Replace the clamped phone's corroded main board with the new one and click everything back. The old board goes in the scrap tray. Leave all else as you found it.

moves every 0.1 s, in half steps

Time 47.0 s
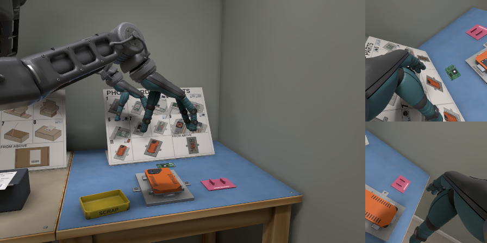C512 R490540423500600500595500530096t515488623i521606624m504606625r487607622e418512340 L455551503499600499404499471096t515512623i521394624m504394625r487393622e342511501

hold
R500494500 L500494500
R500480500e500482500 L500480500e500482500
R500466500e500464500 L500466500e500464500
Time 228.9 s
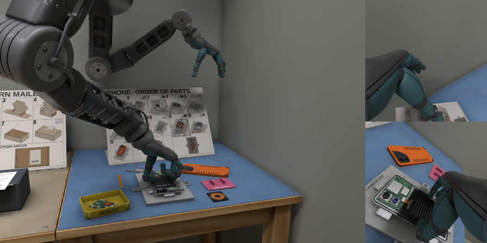C512 R486588448500600500595500530034t516513612i515580613m507544567r490541559e441499360 L524512524499600499404499470096t515512623i521394624m504394625r487393622e421506527

R499508497
R499508497t500511498i501490498m500500498r500501498
R501514498
R501522498t501512498i502488497m500500498
R501528498
R501532498t501514498m500500498r500501499
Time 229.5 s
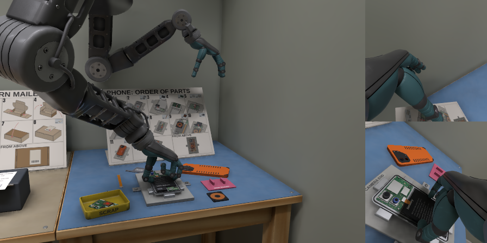C512 R486588448500600501595500530035t515512610i515579611m507545564r490542557e441499361 L524513524499600499404499471096t515512623i521394624m504394625r487393622e421506527

R501536498t500511499i501491499m500500499
Rt500507500i500495500m500500501r499500500
R501526498t500506501i500496501m500500503r500499502
R499514497m500499504r500498503
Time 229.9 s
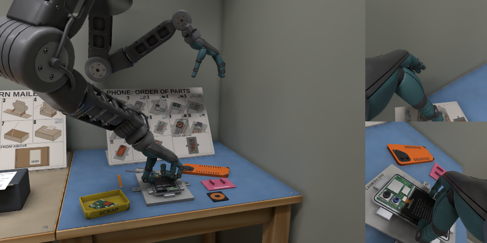C512 R486589448500600501596500530035t515512608i515580609m507545564r490543557e441499361 L523513524499600499404499470096t515512623i521394624m504394625r487393622e421506527

R499502497
R499492497m500500503r500499503
R499492497
Rt500506499i501494499m500500501
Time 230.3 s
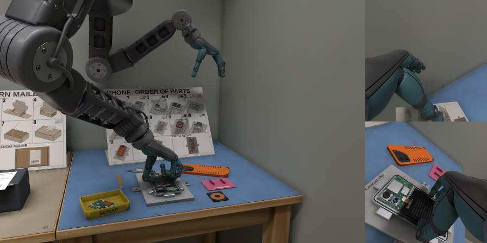C512 R486588448500600500595500530034t516513610i515581611m507544568r490541561e440499360 L524512524499600500404499470096t515512623i521394624m504394625r487393622e421506527

hold
Rt500507498i501492498m500500499r500500499
R500496500500502500500
R496486501t499508498i501491497m500500498r500501498
R487478500500502500500
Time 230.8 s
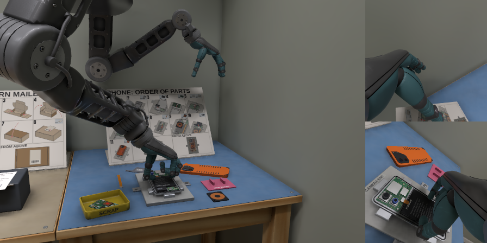C512 R486586448500600500596500529023t515520609i516573609m507544567r490542559e440499360 L524512524499600499404499471096t515512623i521394624m504394625r487393622e421506527

R464482501500504500500t501508496i501493495m500500498r500501498
R438490504500506500500t501497498i501494499m500500508r500498507
R413496504500508500500t502506498e463482505
R405500504500508500500t501507500i500497502
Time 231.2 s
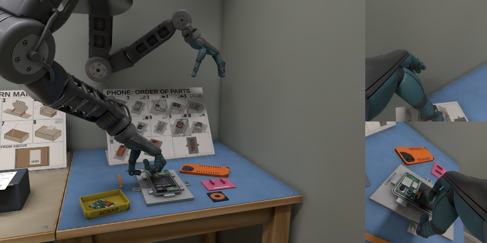C512 R472584448500600500597500525016t517524606i517567607m507544574r490540565e434495360 L523512524499600499404499470096t515512623i521394624m504394625r487393622e421506527

R409506503500508500500i500496501
R419512504500506500500t500497500i500498500
R438524504500504500500t500500499i501494498m500500498r500501498
R460532502t500501500i500498500m499500500r500501500
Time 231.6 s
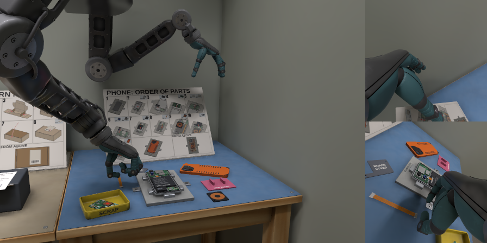C512 R457587449500600500598500521010t517527606i518562607m507544573r490540565e428493363 L523512524499600499404499470096t515512623i521394624m504394625r487393622e421506527

R481532500500502500500i500499500
R494526500t501500500i500500501m500500501r500500501
R500514500t501503498i501496498m500500499r500500499
Rt501502500i500501500m501500500r500499500
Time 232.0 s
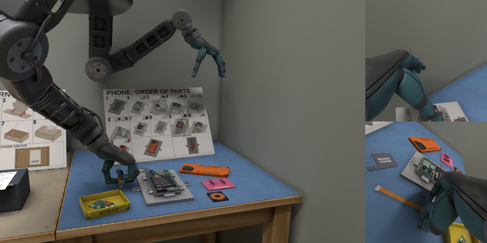C512 R455591449500600500598500520006t518531605i518560607m506544574r490541565e428494366 L524512524499600500404499470096t515512623i521394624m504394625r487393622e421506527

Rt500503499i500498499m500500499
Rt500500501i500502501m500500501r500500501
R500502500i500501501
R500506500500498500500
R500512500
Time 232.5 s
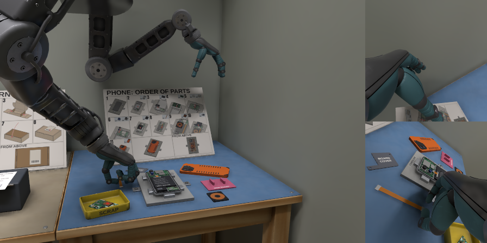C512 R455592449500600500598500521006t518532606i518562608m506544574r490540566e429494366 L524512524499600499404499471096t515512623i521394624m504394625r487393622e421506527

R500514500500498500500
R500514500500498500500
R500510500
R500506500
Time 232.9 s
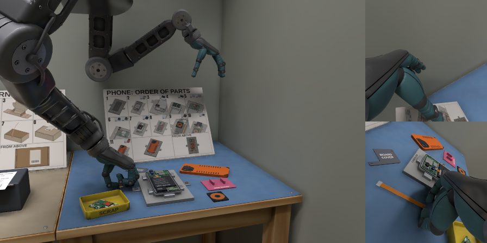C512 R455594449500600500598500522006t518532606i518562608m506544574r490540566e430495367 L524512524499600499404499470096t515512623i521394624m504394625r487393622e421506527

hold
hold
Rt500505500i500495500
hold
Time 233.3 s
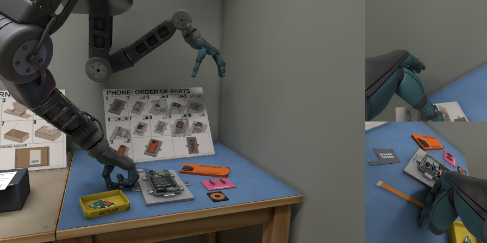C512 R455595449500600500598500522003t518534606i518560608m506544574r490540566e430495367 L524512524499600499404499470096t515512623i521394624m504394625r487393622e421506527

Ri501495500
Ri501495500
Rt500497500i500499499
Rt500500499i500497498m500500499r500500499
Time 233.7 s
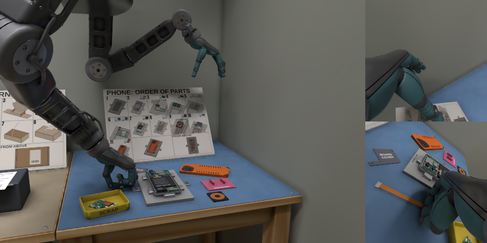C512 R455595449500600500598500522001t518534606i519556608m506544574r490540566e430495367 L524512524499600499404499470096t515512623i521394624m504394625r487393622e421506527

Rt500503497i500496497m500500497r500500497
R500498500t500504498i501495498
R502492501m500500497r500500497
R502480501t500504498m500500497r500500497
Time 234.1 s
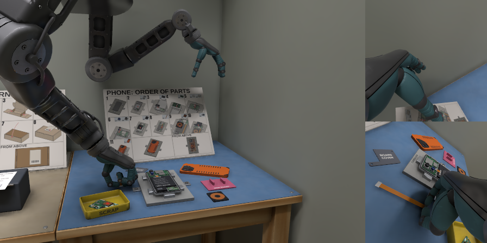C512 R455594449500600500598500522001t518534606i519556608m506544571r490540563e430495367 L524512524499600499404499471096t515512623i521394624m504394625r487393622e421506527

R504466499m500500497
R518452495m500500497r500500497
R535448490
R560460483498500499500m500500497r500501497
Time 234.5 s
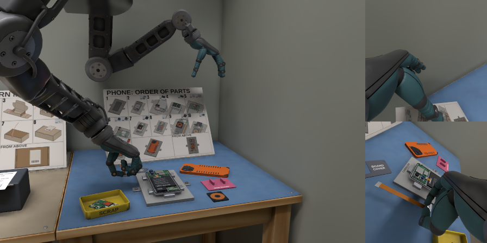C512 R460584448500600500598500522001t518534606i519556608m506544567r490541559e428492362 L523512524499600499404499471096t515512623i521394624m504394625r487393622e421506527

R580476479
R596490475498500499500m500500497r500501498e534512477
R603496473498500499500e542516480
R604500474497500497500m500501498r500501498e543518484
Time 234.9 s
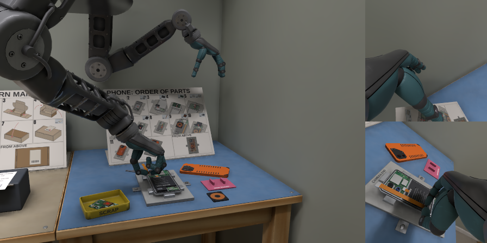C512 R480582442500600498598500522001t518534606i519556608m507544564r490542557e434494357 L524512524499600499404499470096t515512623i521394624m504394625r487393622e421506527

R598504474
R582510479498500499500
R566516483
R536522490
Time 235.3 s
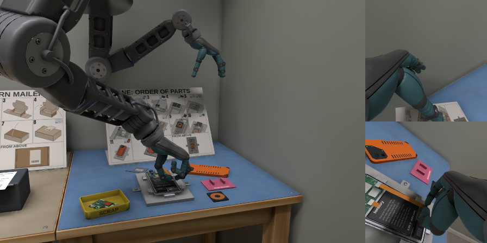C512 R496585438501600497598500522001t518534606i519556608m506545563r490542556e441497356 L524512524499600499404499470096t515512623i521394624m504394625r487393622e421506527

R512524495
R500518500
hold
hold
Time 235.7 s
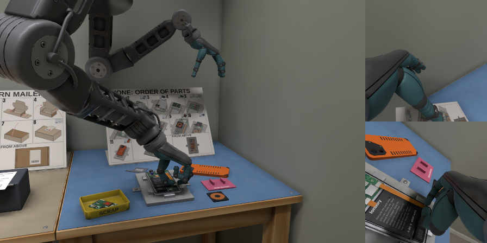C512 R496587438501600497598500522001t518534606i519556608m506545563r490542556e443498357 L524512524499600499404499471096t515512623i521394624m504394625r487393622e421506527

hold
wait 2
R500500500500504500500
R500502500500506500500
R500504500
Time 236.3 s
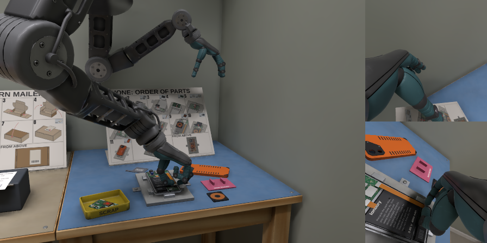C512 R496588438501600497598499520001t518534606i519556608m506545563r490542556e442498357 L524512524499600499404499470096t515512623i521394624m504394625r487393622e421506527

R500506500
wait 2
R500500500
hold
Rt500503499
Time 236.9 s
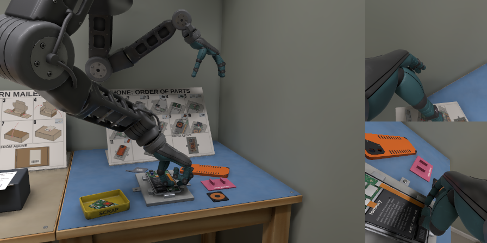C512 R496588438501600497598499519001t518534606i519556608m506545563r490542556e442499358 L524512524499600499404499471096t515512623i521394624m504394625r487393622e421506527

Rt500501499i500499499
Rt500499500i500501500
Rt500497500i500504500
Rt500495501i500505500
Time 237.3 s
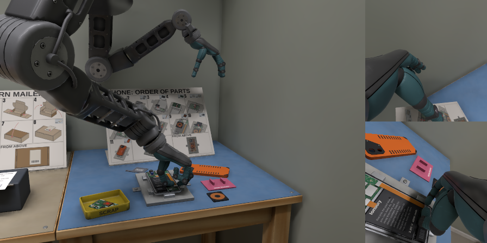C512 R496588438501600497598499519002t518533606i519557608m506545563r490542556e442499358 L524512524499600499404499470096t515512623i521394624m504394625r487393622e421506527

Rt500498500i499505500m500499504r500499504
Rm500500506r500499505
Rm500500506r500500506
R499498502m500500506r500499506
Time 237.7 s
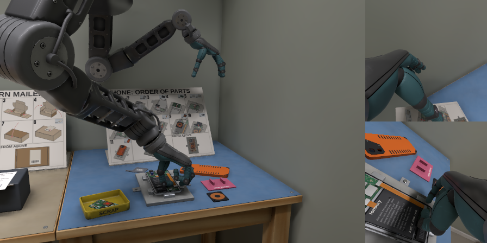C512 R496588438501600497598499520007t518531606i518562608m507544569r490542561e442499358 L524512524499600499404499470096t515512623i521394624m504394625r487393622e421506527

R500494508502498501500m500499505r500499505
R500490521502492501500
R501492536504488501500
R502496547504488501500r500500501
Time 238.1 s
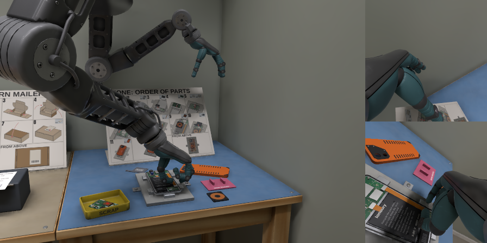C512 R496587442501600499597500524006t518531606i518562608m507543573r490541565e443499359 L524512524499600499404499470096t515512623i521394624m504394625r487393622e421506527

R502502540504490501500
R501504525502492501500m500500501
R500508508
R499508502
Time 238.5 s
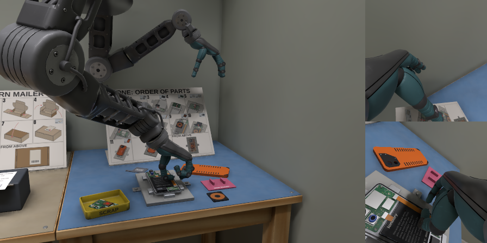C512 R496588448500600500596500529006t518531606i518562608m507543574r490541566e445501362 L524512524499600499404499470096t515512623i521394624m504394625r487393622e421506527

R499508502
R502508501
R502510501
R502512501t500500501
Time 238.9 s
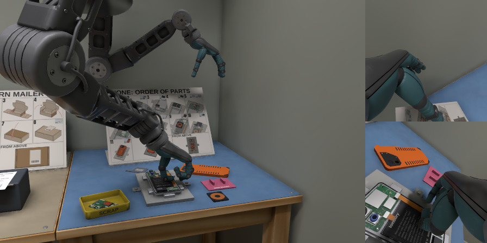C512 R496589448500600500596500529006t517532605i518562608m507543574r490541566e445501362 L523512524499600499404499471096t515512623i521394624m504394625r487393622e421506527

R503514499
R504512499t501499503
R504508499t501498504
R504500499e507502498
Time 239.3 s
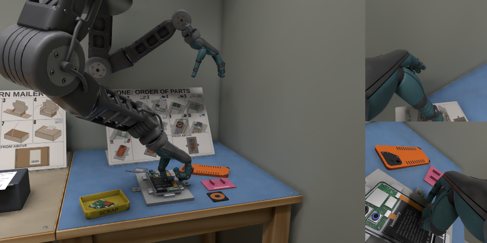C512 R496589448500600500596500530005t517533604i518562608m507543574r490541566e445501362 L523513524499600499404499470096t515512623i521394624m504394625r487393622e421506527

R504494499t502498504
R503490499
Rt501499502
R498496499t500500499
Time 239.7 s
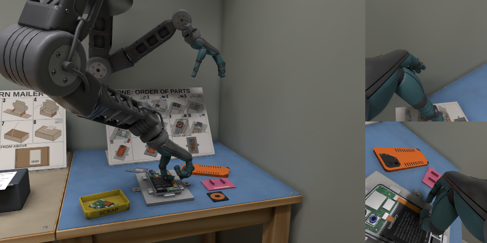C512 R496587448500600500596500529007t518530608i518562608m507543574r490541566e445501361 L524512524499600499404499470096t515512623i521394624m504394625r487393622e421506527

Rt499501498
R500498500
hold
R503490499
R508482496t500497500i500503500
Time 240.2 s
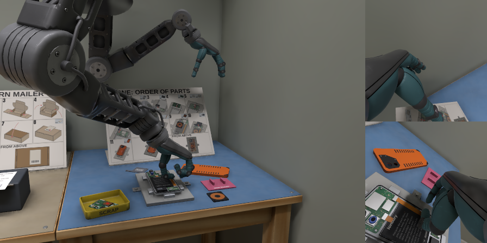C512 R497586448500600500596500529006t517531606i518562608m507543574r490541566e445501361 L524512524499600499404499471096t515512623i521394624m504394625r487393622e421506527

R524482489
R544488480t500494500i499506500
R563494473
R573496468t499495500i499505500
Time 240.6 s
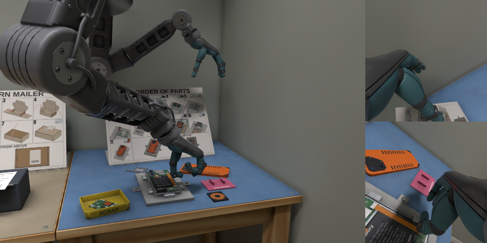C512 R506584444500600500596500529015t517526606i517568608m507543574r490541566e448501358 L524512524499600499404499471096t515512623i521394624m504394625r487393622e421506527

R578500466t499496500i499504500
R576504465t499495500i499505500
R568510471t499495500i499505499e547504483
R556516475t500496500i500505499
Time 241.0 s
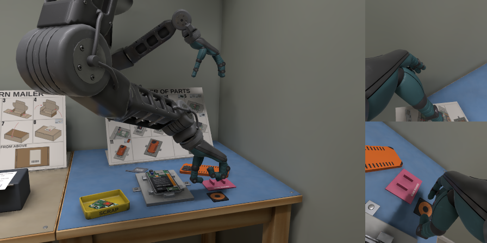C512 R521585437500600500596500529024t516520606i516574608m507543574r490541566e457502354 L524512524499600499404499470096t515512623i521394624m504394625r487393622e421506527

R539524483t499495501i499505500
R522530490t500496501
R509528497
R503522499t500499500
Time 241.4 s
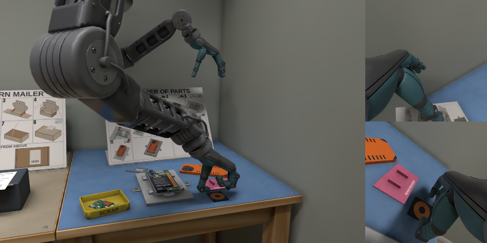C512 R525590435500600500596500529030t516516607i516578608m507543574r490541566e461503355 L524512524499600500404499470096t515512623i521394624m504394625r487393622e421506527

hold
R498504499
R500500500
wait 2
R500506500
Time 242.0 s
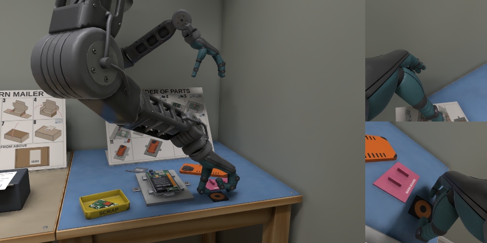C512 R525591435500600500596500529030t516516607i516578608m507543574r490541566e461503355 L524512524499600499404499470096t515512623i521394624m504394625r487393622e421506527

R500512500
R500516500
R500514500
R500510500
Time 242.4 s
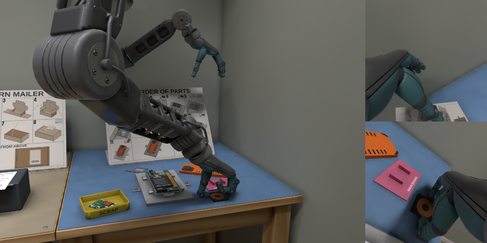C512 R525594435500600500596500529030t516516607i516578608m507543574r490541566e461504357 L524512524499600499404499470096t515512623i521394624m504394625r487393622e421506527

R500506500
hold
hold
Rt501504499i501494500
Rt501511499i501488500
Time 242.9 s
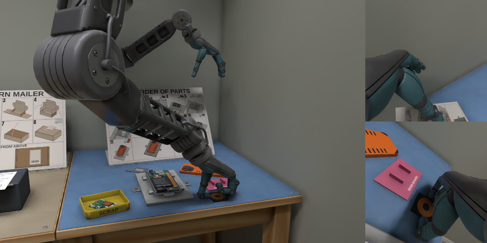C512 R525595435500600500596500529027t516518607i516576608m507543574r490541566e461504357 L524512524499600499404499470096t515512623i521394624m504394625r487393622e421506527

Rt501512499
Rt500506498i501495498m500500499r500500499
R498504499t501512496i502490495m500500497r500500497
Rt501517494i503485492
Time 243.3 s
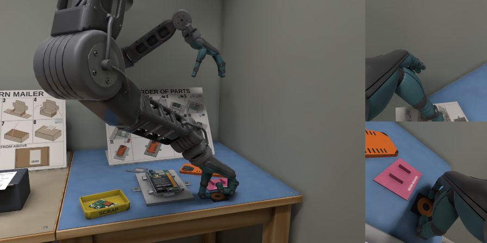C512 R525595435500600500596500529024t517519607i516574608m507543573r490541564e461504357 L524512524499600499404499470096t515512623i521394624m504394625r487393622e421506527

Rt501516495i503485494m500500497r500500497
R499500502t501517495i503484494m500500497r500500497
R499494502m500500497
R499482502m500500497r500500497
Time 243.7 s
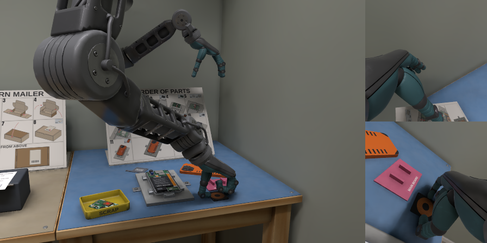C512 R525594435500600500596500529024t517520607i518574608m507543569r490541561e461504357 L524512524499600499404499470096t515512623i521394624m504394625r487393622e421506527

R496468501
R482456503m500500497r500501497
R463454512
R438466518m500500497r500501498
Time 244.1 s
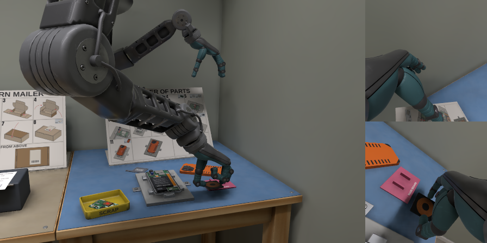C512 R520585437500600500596500529024t517520607i518574608m507543566r490542558e458502354 L524512524499600499404499471096t515512623i521394624m504394625r487393622e421506527

R419480525e455490503
R405492529m500501498r500501498e449490509
R401498530e447490515
R401500530
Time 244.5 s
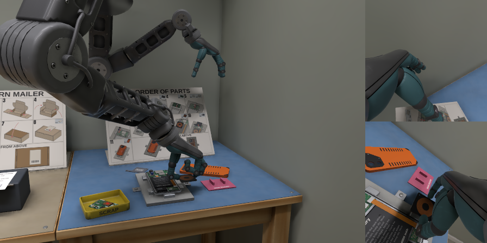C512 R501584443500600500596500529025t517520607i518574608m507544564r490543556e448500356 L524512524499600499404499470096t515512623i521394624m504394625r487393622e421506527

R405500529
R419504525
R435508520
R461514511
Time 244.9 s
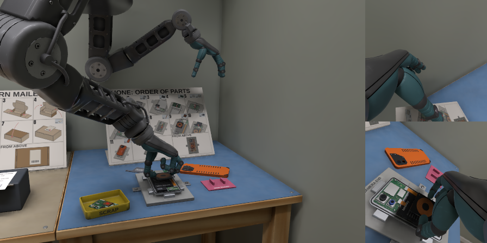C512 R485585447500600500596500529025t517520607i518574608m507544563r490543556e439498359 L523512524499600499404499470096t515512623i521394624m504394625r487393622e421506527

R484520503
R497514501
hold
hold
hold
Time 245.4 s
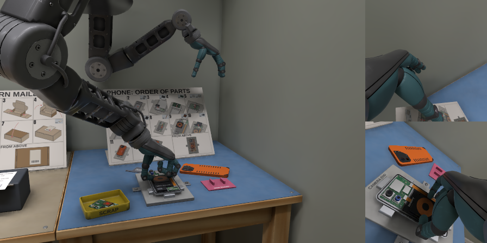C512 R484587448500600500596500529025t517520607i518574608m507544563r490543556e438498361 L524512524499600499404499470096t515512623i521394624m504394625r487393622e421506527

R503502499500498500500
R503502497
R503504497
hold
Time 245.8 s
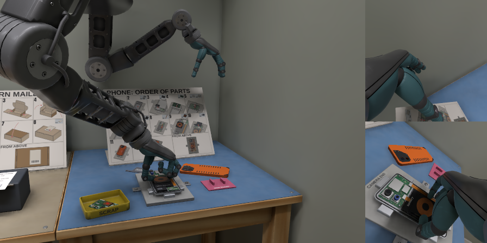C512 R485587447500600500595500530025t517519607i518574608m507544563r490543556e439498360 L524512524499600499404499470096t515512623i521394624m504394625r487393622e421506527

R500504500
Rt502513496i501488496
R500502500t500504499i500496499
Rt500499500i500501500
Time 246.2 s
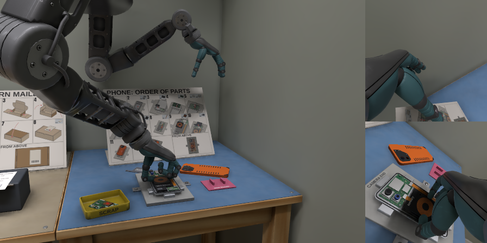C512 R485588447500600500595500530025t517519607i517574608m507544563r490543556e439498360 L524512524499600499404499471096t515512623i521394624m504394625r487393622e421506527

Rt498497500i500503500
Rt498495501i500505501
Rt499496500i500504500m500500502r500499502
Rt500498500i499502500m500499506r500499505
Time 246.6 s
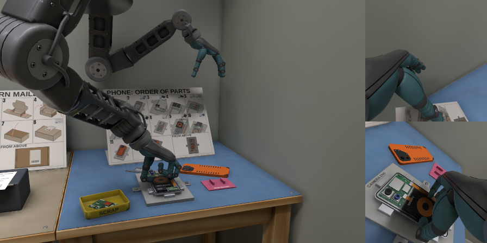C512 R485588447500600500595500530031t515515608i517578608m507544564r490542556e439498360 L524512524499600499404499471096t515512623i521394624m504394625r487393622e421506527

Rr500499505
Rm500500506r500499505
R500496500m500500504r500499505
R500494500500502500500t501504499i500494500m500500505r500499505
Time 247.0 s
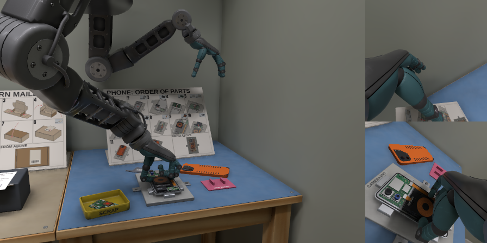C512 R485588447500600500595500530031t516515607i517579608m507544571r490541563e439498360 L524512524499600499404499470096t515512623i521394624m504394625r487393622e421506527

R498494499t502512499i501488500
hold
Rt501510500i500495500
Rt500501500i500499499
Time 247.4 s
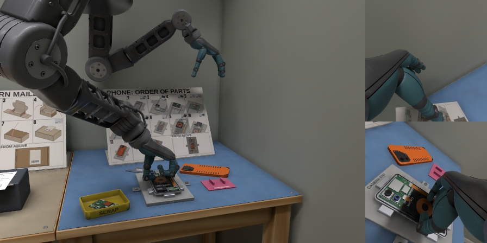C512 R484587447500600500596500529014t517526607i517568608m507543575r490540566e438498360 L524512524499600499404499470096t515512623i521394624m504394625r487393622e421506527

Rt499499498i501494497m500500498r500500499
Rt500499500i501497500m499500500r500500501
Rt500502500i500498501
Rt500501500i500500501m500500501r500500501
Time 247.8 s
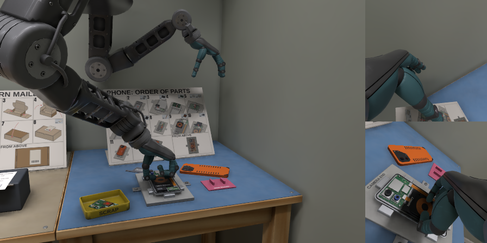C512 R484587447500600500596500529012t517527606i518565608m506543574r490540567e438498360 L524512524499600499404499470096t515512623i521394624m504394625r487393622e421506527

Rt501507497i501493497m500500498r500500498
Rt501502500i500501500m501500500r500500499
R500502500t500500501i499502501m500500501
R502506501r500500501
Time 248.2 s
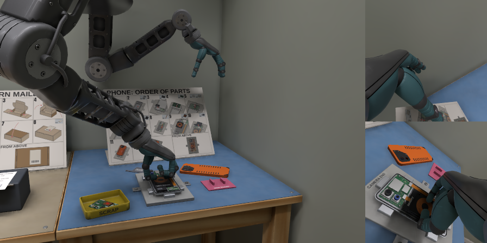C512 R484587447500600500596500529009t518529606i518564608m506543574r490540565e438498360 L524512524499600499404499470096t515512623i521394624m504394625r487393622e421506527

R502510501
R502512501
R500516500
R500522500
